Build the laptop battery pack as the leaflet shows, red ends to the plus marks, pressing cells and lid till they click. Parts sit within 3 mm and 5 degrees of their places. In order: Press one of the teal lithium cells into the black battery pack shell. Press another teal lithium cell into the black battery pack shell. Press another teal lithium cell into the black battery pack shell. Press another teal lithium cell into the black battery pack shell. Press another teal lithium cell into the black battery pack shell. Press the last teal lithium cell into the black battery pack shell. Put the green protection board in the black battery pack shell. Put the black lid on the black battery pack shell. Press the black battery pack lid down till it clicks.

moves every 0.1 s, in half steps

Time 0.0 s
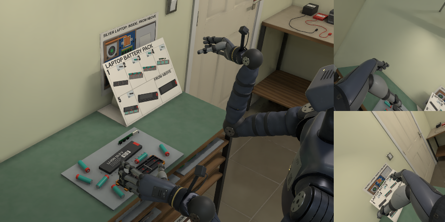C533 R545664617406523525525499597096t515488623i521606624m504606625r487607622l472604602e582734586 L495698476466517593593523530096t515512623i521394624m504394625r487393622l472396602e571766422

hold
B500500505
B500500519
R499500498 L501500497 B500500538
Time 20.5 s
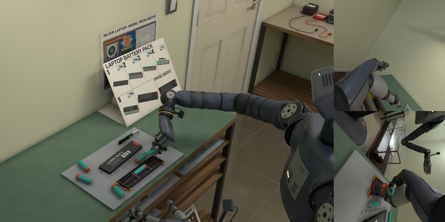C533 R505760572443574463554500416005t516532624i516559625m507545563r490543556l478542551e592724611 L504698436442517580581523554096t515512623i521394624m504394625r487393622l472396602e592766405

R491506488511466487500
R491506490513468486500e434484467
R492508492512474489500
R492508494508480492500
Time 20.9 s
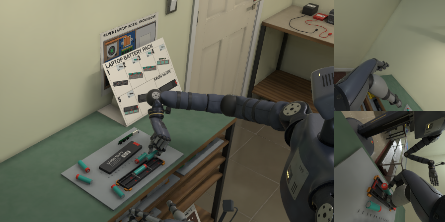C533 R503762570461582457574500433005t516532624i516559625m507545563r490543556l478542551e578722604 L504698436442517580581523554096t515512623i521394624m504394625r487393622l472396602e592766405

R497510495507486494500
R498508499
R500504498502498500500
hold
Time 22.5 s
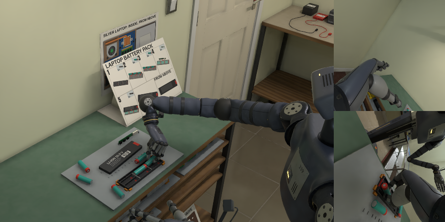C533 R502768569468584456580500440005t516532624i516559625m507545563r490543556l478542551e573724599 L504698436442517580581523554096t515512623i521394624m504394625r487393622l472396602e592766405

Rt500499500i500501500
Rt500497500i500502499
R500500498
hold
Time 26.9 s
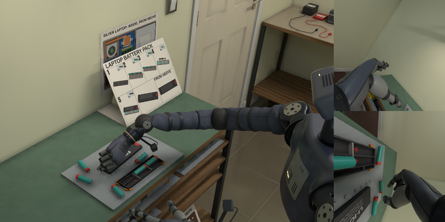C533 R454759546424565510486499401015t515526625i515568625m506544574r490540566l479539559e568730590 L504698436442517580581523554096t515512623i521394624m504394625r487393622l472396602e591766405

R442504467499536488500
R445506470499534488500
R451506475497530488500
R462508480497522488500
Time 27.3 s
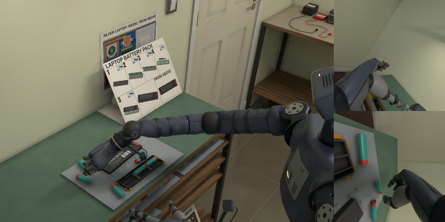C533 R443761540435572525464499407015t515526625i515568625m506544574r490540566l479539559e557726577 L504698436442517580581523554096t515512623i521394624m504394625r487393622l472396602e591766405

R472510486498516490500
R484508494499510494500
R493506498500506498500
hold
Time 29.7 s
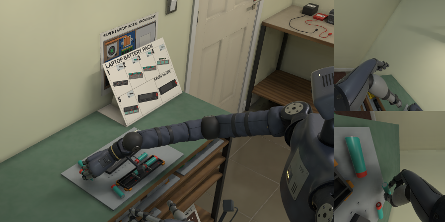C533 R444765539441570541444501417004t515534624i516561625m507544567r490540559l479540553e556728572 L504698436442517580581523554096t515512623i521394624m504394625r487393622l472396602e591766405

R526480496507534511500
R524486498508536508500t501515496m500500497l500501498
R524488498508538506500
R526488498506538507500m500501498r500501499l500501499
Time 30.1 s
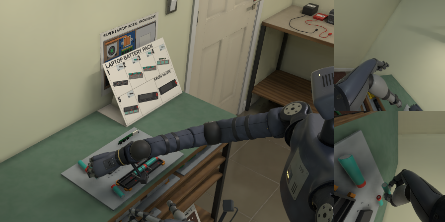C533 R450761539450564559424500435004t515534624i516561625m507544564r490541557l478541551e558734570 L504698436442517580581523554096t515512623i521394624m504394625r487393622l472396602e591766405

R526492498505538505500
R524494498505538503500
R524494496504538501500t502515495m500500499r499501499l500501500
R526496498502538501500e487498464
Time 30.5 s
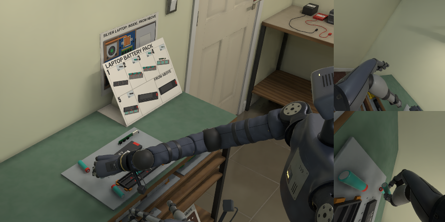C533 R455760539465561571410500456004t515534624i516561625m507545563r490542556l478541551e557736563 L504698436442517580581523554096t515512623i521394624m504394625r487393622l472396602e591766405

R526496498502536500500
R525496500500536498500
R525496500498538499500
R523498501496538499500
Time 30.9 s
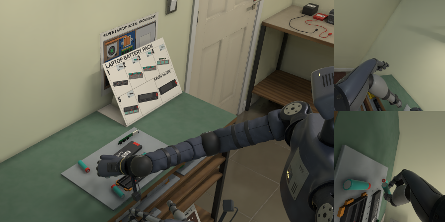C533 R462759540488562577401500485004t515534624i516561625m507545563r490542556l478542551e555736556 L504698436442517580581523554096t515512623i521394624m504394625r487393622l472396602e592766405

R523498501494538499500
R523498501494536499500
R525500502492536500500
R525500502490536500500
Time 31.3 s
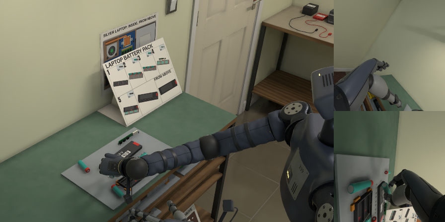C533 R468760540509567574401499513004t515534624i516561625m507545563r490542556l478542551e553734548 L504698436442517580581523554096t515512623i521394624m504394625r487393622l472396602e592766405

R523500503488534501500
R521500503486534503500
R524502504484534504500
R524504504485534506500
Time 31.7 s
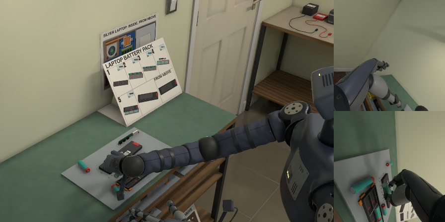C533 R474760540525575562407500538004t515534624i516561625m507545563r490542556l478542551e552733544 L504698436442517580581523554096t515512623i521394624m504394625r487393622l472396602e592766405

R524506504485534506500
R522506505485530508500
R520508505487526507500
R517510504489522507500
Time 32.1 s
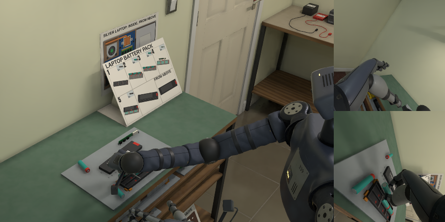C533 R479762541532582547418500557004t515534624i516561625m507545563r490542556l478542551e553734543 L504698436442517580581523554096t515512623i521394624m504394625r487393622l472396602e592766405

R513510501491516506500
R506508501497510503500
R502506501
R500502500500502500500
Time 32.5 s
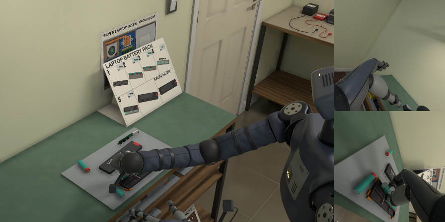C533 R480764541533584543421500562004t515534624i516561625m507545563r490542556l478542551e553735543 L504698436442517580581523554096t515512623i521394624m504394625r487393622l472396602e592766405

hold
hold
R502508501
R505518503498498500500
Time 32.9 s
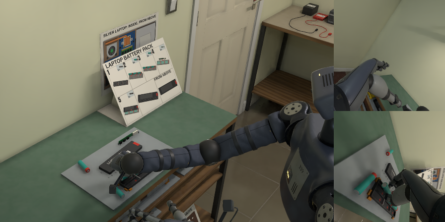C533 R480765541533584543421500562004t515534624i516561625m507545563r490542556l478542551e553735543 L504698436442517580581523554096t515512623i521394624m504394625r487393622l472396602e592766405

R505520503
R502516501
R500512502
R500508502
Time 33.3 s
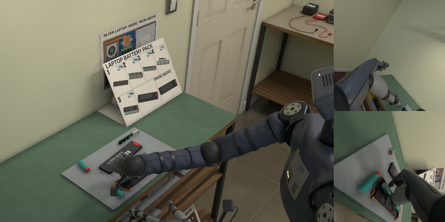C533 R480768541533585542421500561004t515534624i516561625m507545563r490542556l478542551e555737543 L504698436442517580581523554096t515512623i521394624m504394625r487393622l472396602e592766405

R503504503
R505504505t501511496i502488496
R503504505t500504499i500496499
R503502505t500499500i500501500
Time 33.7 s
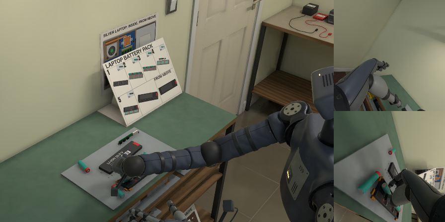C533 R481768541532585542421500561006t515532624i516561625m507545563r490542556l478542551e555738544 L504698436442517580581523554096t515512623i521394624m504394625r487393622l472396602e592766405

Rt500498500i500503500
Rt500498500i500504500
hold
hold
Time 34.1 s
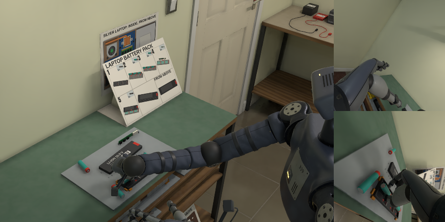C533 R481768541533585542421500561009t515530625i516563625m507545563r490542556l478542551e555738544 L504698436442517580581523554096t515512623i521394624m504394625r487393622l472396602e592766405

R499494502i499504501
R498486500
R495484497t500499500m500500501r500500501
R497488495i500499500m500499505r500498503l500500503
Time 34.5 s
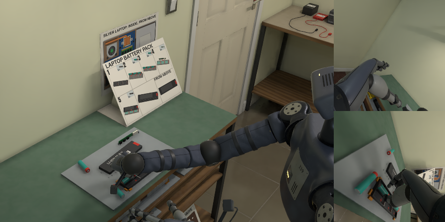C533 R480766541533585542421500561011t515530624i515566626m507545563r490542557l478542551e554737544 L504698436442517580581523554096t515512623i521394624m504394625r487393622l472396602e592766405

Rm500498507r500498506l501498505
Rt500499500m500499507r500499504l501497506
hold
Rm499501504r500500502l500500502
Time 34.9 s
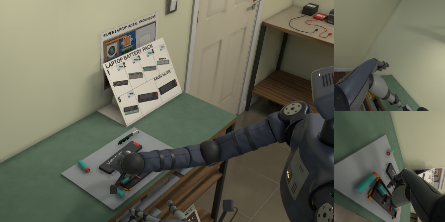C533 R480766541533584542421500561010t515529624i515565626m507543571r490541562l479539557e554736543 L504698436442517580581523554096t515512623i521394624m504394625r487393622l472396602e592766405

Rt500504500i500495500m499500504r500500505l500500503
Rt500505500
R500504502500502500500t500505500i500495500
R500508502t500504499i500495499r501500500l501500500
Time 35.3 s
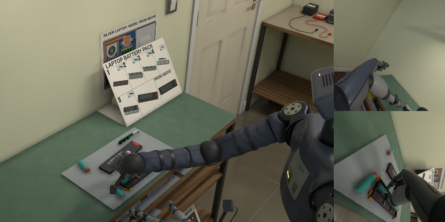C533 R480766541533584542422500562003t515534624i516560626m506543574r490540566l478539560e554736543 L504698436442517580581523554096t515512623i521394624m504394625r487393622l472396602e592766405

R500510500t500501500i500498500r500499500
R500510500
R500510500i500501500
hold
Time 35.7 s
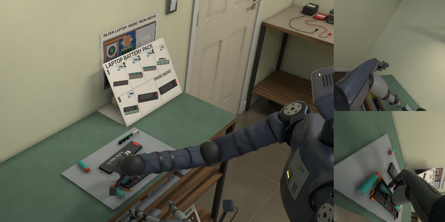C533 R480768541533584542422500562002t515534624i516559626m506543575r490540566l479539560e554737543 L504698436442517580581523554096t515512623i521394624m504394625r487393622l472396602e592766405

Rt500501500r500501500
R500504500
hold
R500500502t501497500i499504500
R497486505503500497500t501495500i499505500
R490472511507498494500t501495500i499506500
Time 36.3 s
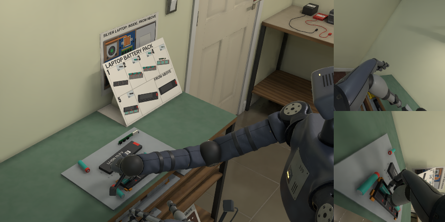C533 R480767541534584543422500562006t515532625i515562625m506543575r490540566l479539560e554736543 L504698436442517580581523554096t515512623i521394624m504394625r487393622l472396602e592766405

R477468522514498490500i500503500
R466472537521498485500t500499500i500501500
R464478554526498481500t500501500i500499500
R473484568526496481500
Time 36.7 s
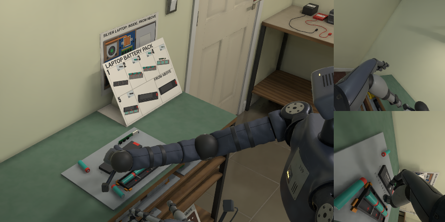C533 R474761550542573554421500561010t515529625i515564625m506543575r490540566l479539560e548725538 L504698436442517580581523554096t515512623i521394624m504394625r487393622l472396602e592766405

R500490576519496487500e495490538
R525496576509496494500
R546502571498496500500
R560506561489496507500
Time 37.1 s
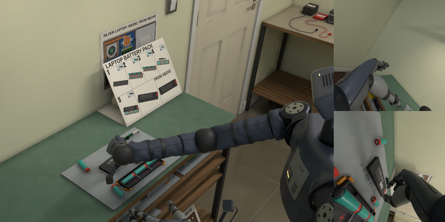C533 R478759565544566561419500559009t515530625i515563625m506543575r490540566l479539560e551729552 L504698436442517580581523554096t515512623i521394624m504394625r487393622l472396602e592766405

R565510548486498510500
R556512534488500509500
R538512520491500506500
R518510508495500503500
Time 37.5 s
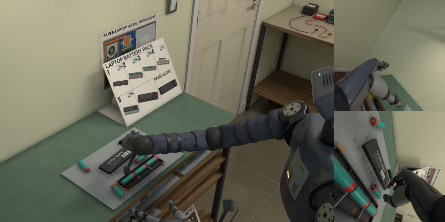C533 R489762573538574556418499557008t515530625i515563625m506543575r490540566l479539560e561739568 L504698436442517580581523554096t515512623i521394624m504394625r487393622l472396602e592766405

R507508502
hold
hold
hold
R500510498
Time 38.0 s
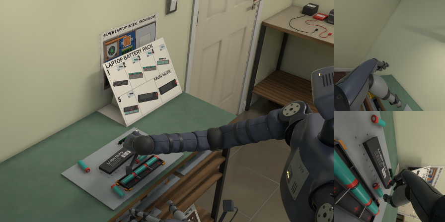C533 R490763574538574555418500557008t515530625i515563625m506543575r490540566l479539560e562740569 L504698436442517580581523554096t515512623i521394624m504394625r487393622l472396602e592766405

R500522498500502500500
R502528500
R502524501
R500516500
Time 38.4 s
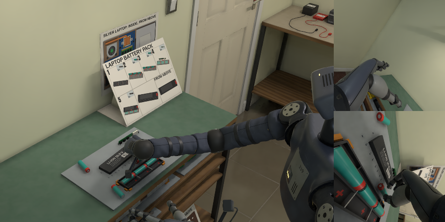C533 R490768573539574555419500558008t515530625i515563625m506543575r490540566l479539560e563742568 L504698436442517580581523554096t515512623i521394624m504394625r487393622l472396602e592766405

R498510500
R497506503
R497504503
R495504503
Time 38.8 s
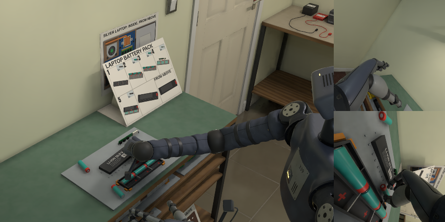C533 R490769574539574555419500558009t514529625i515563625m506543575r490540566l479539560e563742568 L504698436442517580581523554096t515512623i521394624m504394625r487393622l472396602e592766405

R495506505
R497508503
hold
hold
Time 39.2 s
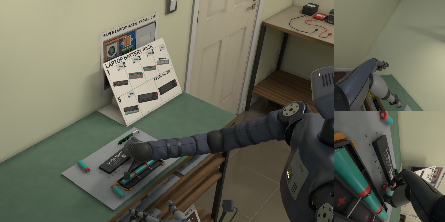C533 R489771574539574555419500558009t515530625i515563625m506543575r490540566l479539560e563742567 L504698436442517580581523554096t515512623i521394624m504394625r487393622l472396602e592766405

R502500500t500505500i500496500
Rt500506500
Rt500506500i500495500
Rt501504499i501496499
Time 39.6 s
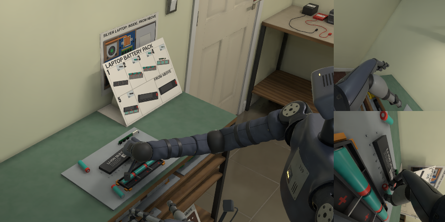C533 R489771574539574555419500558005t515532625i515562626m506543574r490540566l479539560e563742568 L504698436442517580581523554096t515512623i521394624m504394625r487393622l472396602e592766405

Rt502510496i502490496m500500497r500500498l500500498
Rt502516494i503485494r500500497
Rm500500497r500500497l501500497
Rt501516495i502485495m500500497r500500497
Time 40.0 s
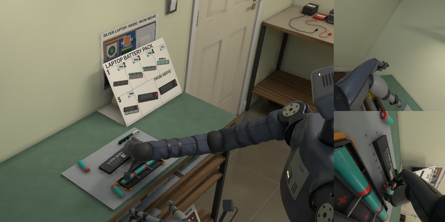C533 R489771574539574555419500558004t515533624i516561625m506543571r490540563l479539557e563742568 L504698436442517580581523554096t515512623i521394624m504394625r487393622l472396602e592766405

Rm500500497r500500497l501500498
Rm500500497r500500497l500500498
Rt502516495m500500497r500500497l500500498
R500498500
R500484498500496498500m500500497r500501497l500501498
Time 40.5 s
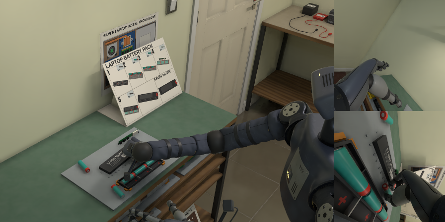C533 R489771574539574555419500558004t515533624i516561625m506544567r490540559l479540554e563742568 L504698436442517580581523554096t515512623i521394624m504394625r487393622l472396602e592766405

R501470496501492498500
R502468491503482497500m500500497l500501498
R501476487505472495500
R503484485507468494500m500501498r500501499l500501499
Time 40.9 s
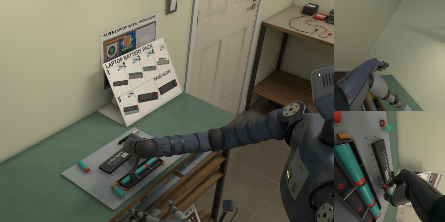C533 R489765573533572561412501547004t515533624i516561625m506544564r490541557l478541552e564741571 L504698436442517580581523554096t515512623i521394624m504394625r487393622l472396602e592766405

R502488483507464494500
R502490483507462494500
R502490483507462494500r499501499l500500499e516498533
R504492483507464496500
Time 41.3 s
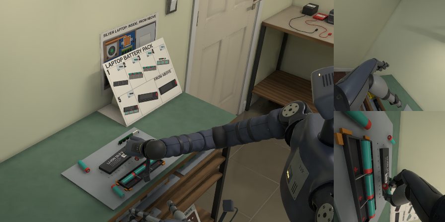C533 R489762569517567572402503521005t515533624i516561625m506545563r490542556l478542551e567742577 L504698436442517580581523554096t515512623i521394624m504394625r487393622l472396602e592766405

R504492485505464497500
R504496485505462497500
R503496485505462497500
R503496485505462497500
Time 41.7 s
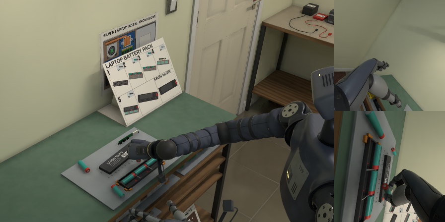C533 R489761566498563577400505493005t515533624i516561625m506545563r490542556l478541551e572742583 L504698436442517580581523554096t515512623i521394624m504394625r487393622l472396602e591766405

R503496485504462499500
R505496486504462499500
R505496486503462497500
R503496487503462497500
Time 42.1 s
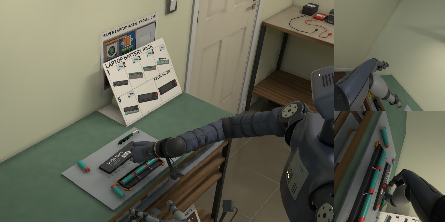C533 R489760563477561576406507466005t515533624i516561625m506545563r490542556l478541551e577740591 L504698436442517580581523554096t515512623i521394624m504394625r487393622l472396602e591766405

R503498487501462498500
R503498487502462500500e524476539
R503496487502462500500e524474539
R503496487501462498500
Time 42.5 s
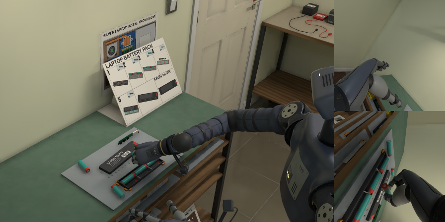C533 R488760560459560569418509444005t515533624i516561625m506545563r490542556l478541551e582736599 L504698436442517580581523554096t515512623i521394624m504394625r487393622l472396602e592766405

R503498487499462496500
R502498489500460498500
R502498489501460498500
R502498489501462496500
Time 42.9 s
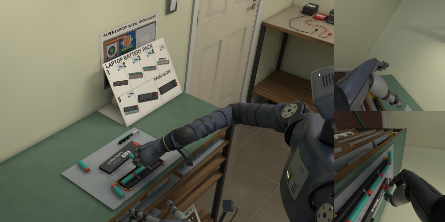C533 R488759556440560553441512420005t515533624i516561625m506545563r490542556l478541551e587731605 L504698436442517580581523554096t515512623i521394624m504394625r487393622l472396602e592766405

R502498489499462496500
R502500489499462496500
R502500489501462494500
R500500490502462493500
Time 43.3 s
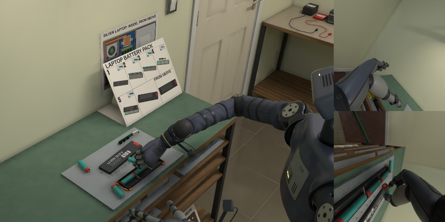C533 R488759553430563535466514407005t515533624i516561625m506545563r490542556l478541551e589724610 L504698436442517580581523554096t515512623i521394624m504394625r487393622l472396602e592766405

R499500488501460494500
R500500490501462494500
R500500490502462493500
R499500488502462491500
